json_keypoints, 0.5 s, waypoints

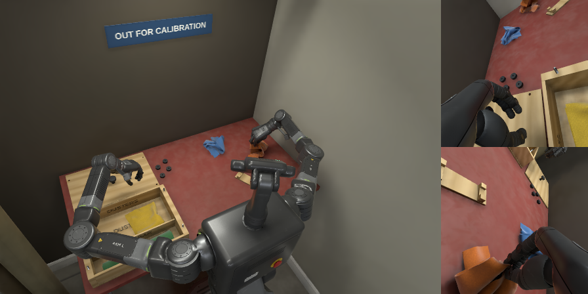R 554 -459 940, 29 -1 -96, 7 100 2, 0, tips 14 39 125, 25 51 126, 7 53 126, -10 43 56, -22 41 51. L 540 230 993, 0 0 -100, -42 91 0, 23, tips 15 -28 124, 23 -65 125, 6 -65 125, -10 -40 66, -21 -40 59. Base. Camera -318 369 2026, 59 -41 -69, -49 -87 9
{"right": {"points": [519.4, -458.9, 1055.3, 553.7, -469.4, 940.3, 555.1, -449.5, 940.6], "thumb": [14.5, 39.1, 125.5], "index": [24.5, 51.5, 126.1], "middle": [6.6, 53.2, 126.0], "ring": [-10.0, 42.9, 55.9], "little": [-21.7, 41.4, 50.6]}, "left": {"points": [540.4, 230.1, 1112.7, 530.9, 249.1, 992.7, 548.8, 210.5, 992.8], "thumb": [15.1, -27.8, 124.1], "index": [23.3, -65.5, 125.0], "middle": [6.5, -65.3, 125.0], "ring": [-10.1, -40.1, 65.8], "little": [-21.1, -39.5, 59.1]}, "base": [0.0, 0.0, 0.000]}

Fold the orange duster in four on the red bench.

{"right": {"points": [516.6, -455.9, 1080.7, 548.7, -466.9, 965.2, 551.4, -447.1, 965.8], "thumb": [16.5, 58.3, 118.6], "index": [21.3, 42.4, 122.0], "middle": [5.8, 45.2, 122.1], "ring": [-10.1, 43.2, 55.8], "little": [-21.3, 41.5, 50.6]}, "left": {"points": [541.3, 229.0, 1120.6, 524.9, 246.5, 1000.4, 549.0, 202.6, 1001.1], "thumb": [15.1, -23.8, 124.1], "index": [23.3, -69.4, 125.0], "middle": [6.5, -69.3, 125.0], "ring": [-10.2, -40.0, 65.8], "little": [-21.4, -39.7, 58.6]}, "base": [0.4, 0.0, 0.000]}
